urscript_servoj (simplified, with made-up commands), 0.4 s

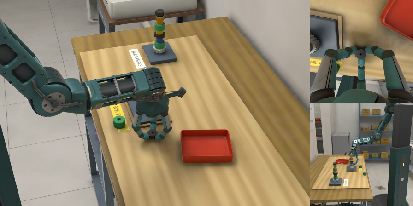R joints -70 21 63 37 -65 112, 180 440 32, 0 0 -100, 61 -79 0, 26, tips 0 -23 152, 17 10 152, -18 10 151. Torso joints 817. Base. Camera 878 -333 962, -52 59 -62, 75 67 0
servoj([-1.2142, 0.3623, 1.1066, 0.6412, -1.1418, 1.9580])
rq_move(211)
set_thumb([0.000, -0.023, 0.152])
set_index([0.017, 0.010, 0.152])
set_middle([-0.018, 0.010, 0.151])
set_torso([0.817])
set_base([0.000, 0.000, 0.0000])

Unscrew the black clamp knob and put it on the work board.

servoj([-1.2152, 0.3642, 1.0906, 0.6428, -1.1242, 1.9567])
rq_move(208)
set_thumb([0.000, -0.024, 0.152])
set_index([0.018, 0.011, 0.152])
set_middle([-0.019, 0.011, 0.151])
set_base([0.000, 0.000, 0.0002])
